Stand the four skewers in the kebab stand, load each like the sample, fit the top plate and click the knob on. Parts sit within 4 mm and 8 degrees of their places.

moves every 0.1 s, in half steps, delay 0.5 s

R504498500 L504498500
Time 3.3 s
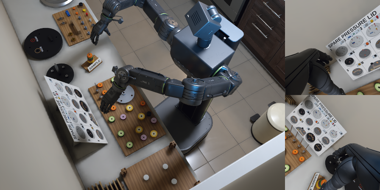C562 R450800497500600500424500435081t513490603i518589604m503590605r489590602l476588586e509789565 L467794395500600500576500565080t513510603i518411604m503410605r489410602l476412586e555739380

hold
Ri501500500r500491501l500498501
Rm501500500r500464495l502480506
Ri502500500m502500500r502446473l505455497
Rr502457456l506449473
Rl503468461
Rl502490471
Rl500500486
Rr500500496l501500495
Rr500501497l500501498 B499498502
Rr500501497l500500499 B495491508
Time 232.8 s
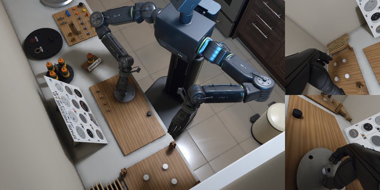C562 R480868451501600500473500404042t512512605i520566605m505567605r492534555l482533550e444804533 L545800370500600500564500577080t513510603i518411604m503410605r489410602l476412586e635758396

hold
hold
hold
R502500502t500502500i500498500m500498500
Rt500508500i500492500m500493500
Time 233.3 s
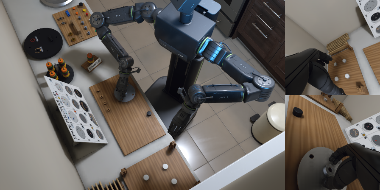C562 R480869451501600500473500404042t512512604i520566605m505567605r492534555l482533550e444804534 L545800370500600500564500577080t513510603i518411604m503410605r489410602l476412586e635758396

Rt500512500i501488500m500488500
Rt500511500i500488500m500488500
Rt500505499i500497499m500498499
Rt501512497i499495498m500496498r500500498l501500499
Rt501518495i499493498m500493497l501500498
Rt501516495i499493498r500500497
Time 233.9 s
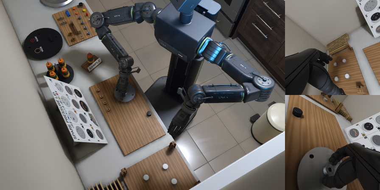C562 R480869451501600500473500404029t513518605i520560606m505560605r492534555l482533550e444804533 L545800370500600500564500577080t513510603i518411604m503410605r489410602l476412586e635758396

Rt501516495i499492498m500492497l501500498
R500496502i499491498m500491497r500500498l501500498
R500492502r500500498
R500486502r500500498l500500498
R500478502
R496464502r500500498l500500498
R490452505
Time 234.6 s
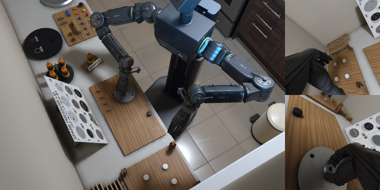C562 R480869451501600500473500404019t513524604i520555605m505556605r492534552l483533547e444804533 L545800370500600500564500577080t513510603i518411604m503410605r489410602l476412586e635758396

R471442512
R449440520500502502500r499501499l500501499
R426444527
R412452532
R402456535
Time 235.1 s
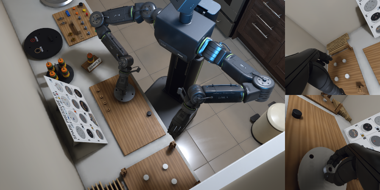C562 R479866451500600500473500404019t513524604i520554605m506556605r492534550l483533544e443802534 L545800370500600500564500577080t513510603i518411604m503410605r489410602l476412586e635758396

R398458535498502500500t502516495r500501499l500501500
R396460535
R396462537
R394460538
R394460538500502500500
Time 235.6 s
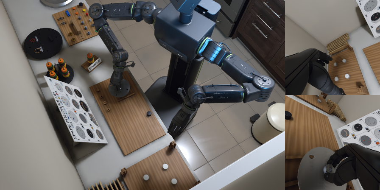C562 R468856455500600500473500404019t513524604i520554605m506556605r491534548l482534543e443793546 L545800370500600500564500577080t513510603i518411604m503410605r489410602l476412586e635758396

R394460538
R396460537500504502500
R396460535
R396462535
R394464536
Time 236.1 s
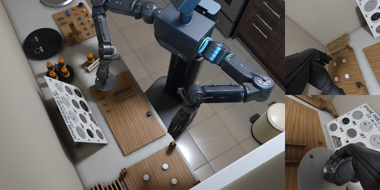C562 R448849462500600500472500404019t513524604i520554605m506555605r491535548l482535543e446786558 L545800370500600500564500577080t513510603i518411604m503410605r489410602l476412586e635758396

R394466538
R394470538500502500500
R392474538
R392478538
R392484538500502502500e489498481
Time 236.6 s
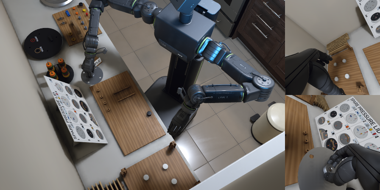C562 R427842468500600500470500404019t513524604i520554605m506555605r491535548l482535543e448783563 L544800370500600500564500577080t513510603i518411604m503410605r489410602l476412586e635758396

R392488538e484496471
R392492538
R392494538500502502500
R394496538
R404498533
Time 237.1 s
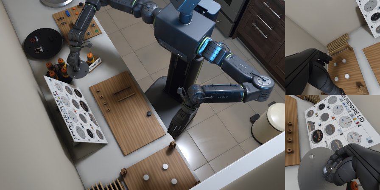C562 R406838475500600500470500405019t513524604i520554605m506555605r491535548l482535543e448782561 L544800370500600500564500577080t513510603i518411604m503410605r489410602l476412586e635758396

R418498530500502502500
R439498522
R459496517
R477498510
hold
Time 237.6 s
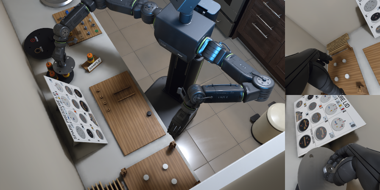C562 R385837482500600500469500405019t513524604i520554605m506555605r491535548l482535543e444783554 L544800370500600500564500577080t513510603i518411604m503410605r489410602l476412586e635758396

R498496502
hold
hold
hold
hold
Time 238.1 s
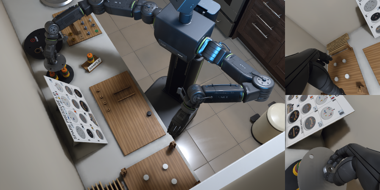C562 R375838486500600500468500405019t513524604i520554605m506555605r491535548l482535543e442785547 L544800370500600500564500577080t513510603i518411604m503410605r489410602l476412586e635758396

R504494500
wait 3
R504498502
R504502500
R504506500500502500500
R504510500
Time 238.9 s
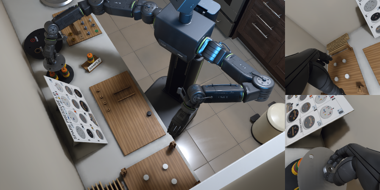C562 R374837486500600500468500405019t513524604i520554605m506555605r491535548l482535543e442784547 L544800370500600500564500577080t513510603i518411604m503410605r489410602l476412586e635758396

R504510500
R504510500498502500500
R504510500
R504512500
R504512502
R502512502
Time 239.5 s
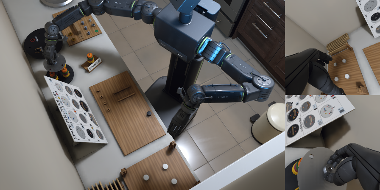C562 R374839486500600500467500405019t513524604i520554605m506555605r491535548l482535543e442785547 L544800370500600500564500577080t513510603i518411604m503410605r489410602l476412586e635758396

R502512502
R504512500
R504510500
R504510500
R504510500
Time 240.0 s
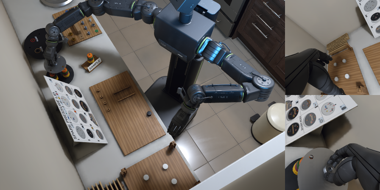C562 R375842486500600499467499406019t513524604i520554605m506555605r491535548l482535543e442786547 L544800370500600500564500577080t513510603i518411604m503410605r489410602l476412586e635758396

R504512500
R504510500
hold
hold
hold
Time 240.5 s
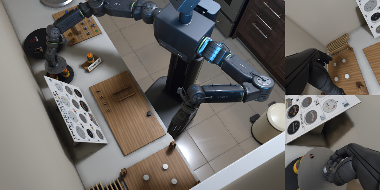C562 R374845486500600499467499406019t513524604i520554605m506555605r491535548l482535543e442787547 L544800370500600500564500577080t513510603i518411604m503410605r489410602l476412586e635758396

hold
Rt501508498i499496499m499496499
R502496502t500501500i500500501m500499500
R504484502t500499500i500501500m500501500
R508470499t500499500i500502500m501502500
R527462490500498500500t500498499i500502499m500502499
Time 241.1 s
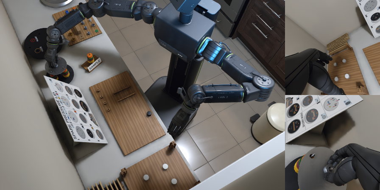C562 R375846485500600499467499406019t513523604i520555605m505556605r491535548l482535543e442788546 L544800370500600500564500577080t513510603i518411604m503410605r489410602l476412586e635758396

R553462478500494500500t500497500i500503500m500502500
R586476462500490500500t500492500i500509500m500508500r500498502l500499501
R611494448500486500500t500490500i500510500m500509500r500499505l500498505
R628508439500484500500t500492500m500507500e510488533
R636516434500484500500r500500503l500499503e508490524
R642518432500484500500r500500502l501500501
R642518432500484498500r500500502l501500501
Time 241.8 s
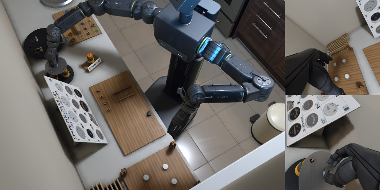C562 R379841483500600499468499405026t512520604i520558606m506559605r491535548l482535543e443785551 L544800370500600500564500577080t513510603i518411604m503410605r489410602l476412586e635758396

R644518432500482498500
R642518432498482498500r500500502l500500502
R642520434498482498500
R642520434498482498500
R642520434500484498500e485508457
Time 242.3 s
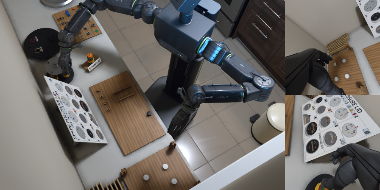C562 R402843472499600500477500403044t512511604i520567605m506567605r492534553l482533548e445784556 L544800370500600500564500577080t513510603i518411604m503410605r489410602l476412586e635758396

R642520434500484500500
R640518434500484500500
R640518434500482500500
R640518434500482498500
R640520434498482498500
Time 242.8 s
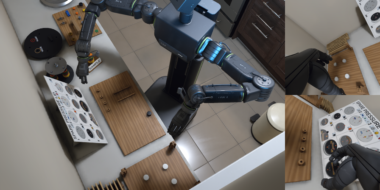C562 R429847459499600500489500401044t512511604i520567605m506567605r492534555l482533550e444786552 L545800370500600500564500577080t513510603i518411604m503410605r489410602l476412586e635758396

R640520434498484498500
R640520434498484500500
R640518434498484500500e506540387
R640518434500484500500e513538379
R640518434500484500500e521538376
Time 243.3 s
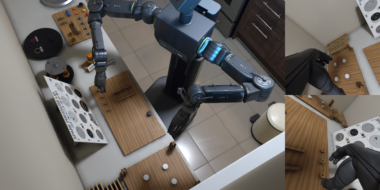C562 R455851446499600500500500400044t512511604i520567605m506567605r492534555l482533550e441790539 L545800370500600500564500577080t513510603i518411604m503410605r489410602l476412586e635758396

R640520436500484500500e531542375
R640520436498484500500e541544377
R638520436498484500500
R630528439498484500500
R618536445500486498500
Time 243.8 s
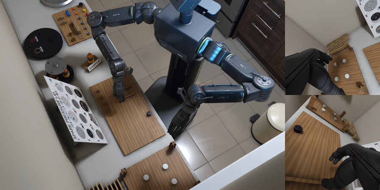C562 R481855433499600500510500401044t512511604i520567605m506567605r492534555l482533550e442797517 L545800370500600500564500577080t513510603i518411604m503410605r489410602l476412586e635758396

R587544460500488498500
R556544476
R527534490
hold
R504508502498500500500
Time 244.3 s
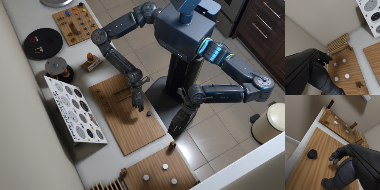C562 R507860420499600500521500402044t512511604i520567605m506567605r492534555l482533550e451806494 L545800370500600500564500577080t513510603i518411604m503410605r489410602l476412586e635758396

hold
R500500502
hold
hold
hold
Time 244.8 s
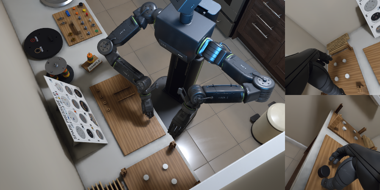C562 R517867416500600500525500403044t512511604i520567605m506567605r492534555l482533550e457811489 L545800370500600500564500577080t513510603i518411604m503410605r489410602l476412586e635758396

R498498504
R496500504
hold
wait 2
R500516502t500502500i500498500m500499500
R502530500t500508500i500492500m500493500
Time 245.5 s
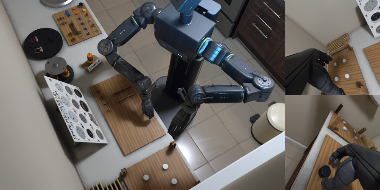C562 R517867416500600500525500403044t512511604i520567605m506567605r492534555l482533550e457811490 L545800370500600500564500577080t513510603i518411604m503410605r489410602l476412586e635758396

R502532500t500512500i500488500m500488500
R502524502t500503500i500497500m500497500e506506498
Rt501506499i499497499m500498499r500500499l500500499
Rt500500501i500497500m500498500r500499500l501500500
R500500502t500503500m500496500r500500501
R500494502t500498500i500501500m500496500r500500501
